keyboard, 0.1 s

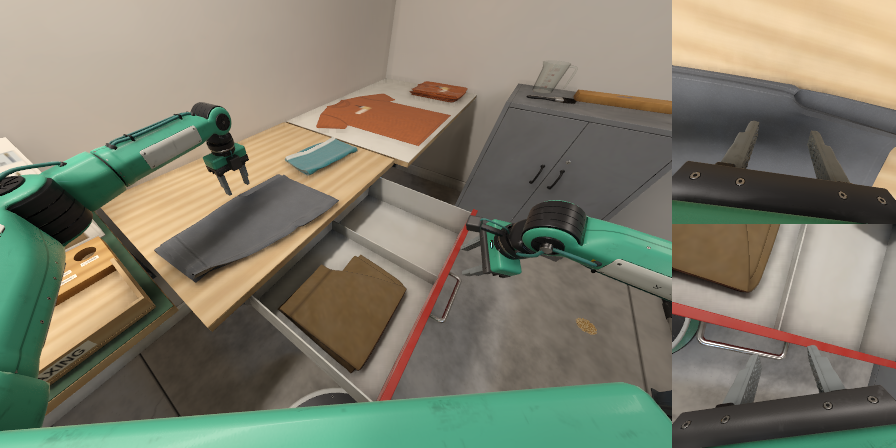R 331 465 329, -14 93 35, 18 -32 93, 56. L -319 430 595, 0 100 1, 57 0 82, 60. Base. Camera 660, 0 71 70, 100 0 0

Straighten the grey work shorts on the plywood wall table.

R> a12 r5 w8 k2 e3
